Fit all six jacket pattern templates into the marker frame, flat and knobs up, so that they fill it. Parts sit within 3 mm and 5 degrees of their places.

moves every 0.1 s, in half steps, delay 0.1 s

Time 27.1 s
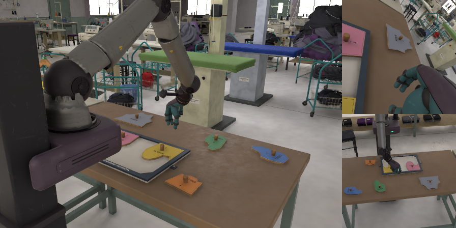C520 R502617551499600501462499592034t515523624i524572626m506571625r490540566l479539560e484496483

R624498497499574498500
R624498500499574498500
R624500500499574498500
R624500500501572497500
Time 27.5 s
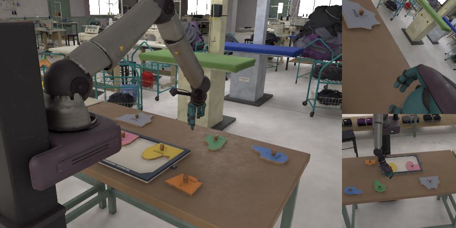C520 R523617551499600500504500600034t515523624i524572626m506571625r490540566l479539560e487497482

R620504497501566497500
R611510499501556497500e490544538
R583522501499538498500
R552532501
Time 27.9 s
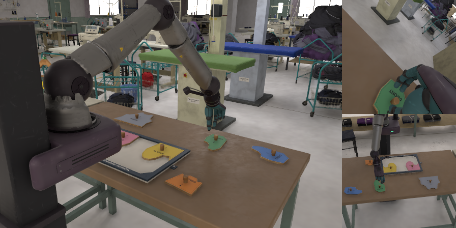C520 R543618551500600500540500592034t515523624i524572626m506571625r490540566l479539560e487502486

R524526500
R510514498
R503504498502500499500
hold
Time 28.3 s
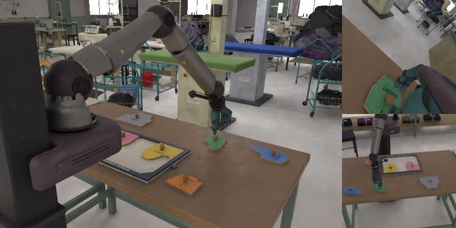C520 R548622551500600499545501589034t515523624i524572626m506571625r490540566l479539560e487508489

hold
hold
R499508498t500504501i500494500m501496501
R499520498
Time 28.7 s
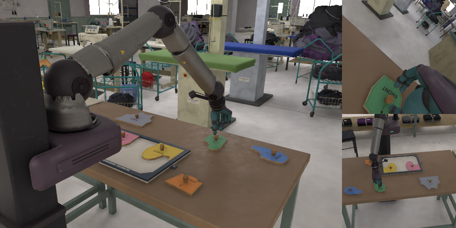C520 R548622551500600500545500589034t515523624i524572626m506571625r490540566l479539560e488508488

R499532498t500505500i500494500m500495500
R499536498t500506500i500494500m500494500
R499528498t500506500i500494500m500494500
R499520498t500505500i500494500m500495500
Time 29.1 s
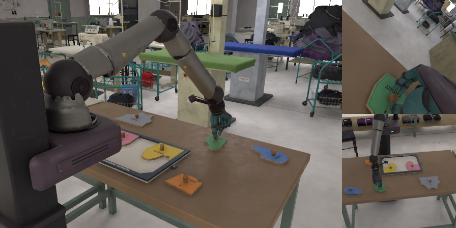C520 R548628551500600500545500589019t515529625i524563626m506564626r490540566l479539560e490511488

Rt500506500i500494500m500494500
Rt500501500i500494500m500494500
Ri499499499m500494499
Rt501508498i499496499m500498499
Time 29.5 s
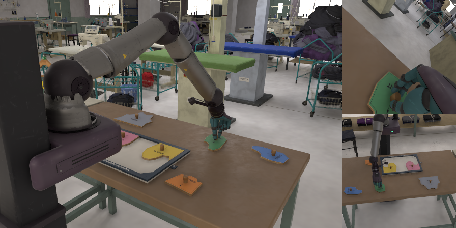C520 R548629551500600500545500589012t515531625i525558626m506558626r490540566l479539560e491513488

Rt502516495i499494497m500497497r500500498l500501498
Rt502517495i499493498m499496497r500500497l501500497
Rr500500497l501500497
Ri498492498m500494498r500500497l501501497
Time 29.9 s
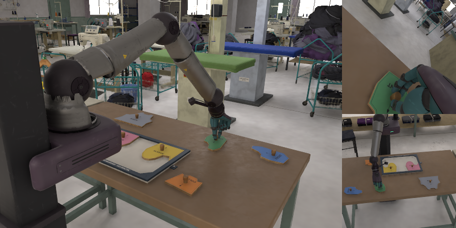C520 R548629551500600500545500589010t515534625i525558626m506558625r490540564l479539557e491513488

Ri498491497r500500497l501500497
Rr500500497l500500498
Rt502515495r500500497l500500498
Rm499494497l500500498
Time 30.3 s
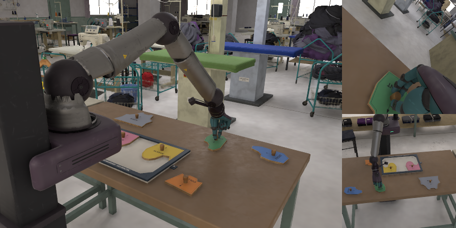C520 R548629551500600500545500589009t515534625i525558626m507558625r490540560l479539554e491513488

Rr500501498l501499501
Rl501499501
Rl501499501
Rm500495498
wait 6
R499476498
R495454496
R479428495500492500500
